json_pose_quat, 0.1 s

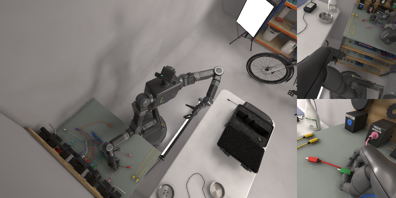R 311 -613 5, 39 36 -85, 77 -64 8, 9, tips 17 30 106, 18 64 108, 6 43 74, -10 40 66, -21 39 60. L 236 134 258, -63 -41 -66, -71 65 27, 96, tips 15 12 123, 21 -106 124, 4 -106 125, -13 -107 122, -28 -104 102. Base. Camera 539 -696 1720, -35 35 -87, 53 84 13
{"right": {"position": [0.311, -0.613, 0.005], "rotation": [0.081, -0.865, -0.419, -0.265], "gripper": 0.009, "thumb": [0.017, 0.030, 0.106], "index": [0.018, 0.064, 0.108], "middle": [0.006, 0.043, 0.074], "ring": [-0.010, 0.040, 0.066], "little": [-0.021, 0.039, 0.060]}, "left": {"position": [0.236, 0.134, 0.258], "rotation": [0.409, 0.414, -0.812, 0.045], "gripper": 0.096, "thumb": [0.015, 0.012, 0.123], "index": [0.021, -0.106, 0.124], "middle": [0.004, -0.106, 0.125], "ring": [-0.013, -0.107, 0.122], "little": [-0.028, -0.104, 0.102]}, "base": [0.000, 0.000, 0.000]}

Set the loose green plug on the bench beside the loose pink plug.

{"right": {"position": [0.310, -0.614, 0.000], "rotation": [0.079, -0.864, -0.420, -0.266], "thumb": [0.017, 0.030, 0.107], "index": [0.017, 0.064, 0.108]}, "left": {"rotation": [0.408, 0.415, -0.812, 0.045]}}
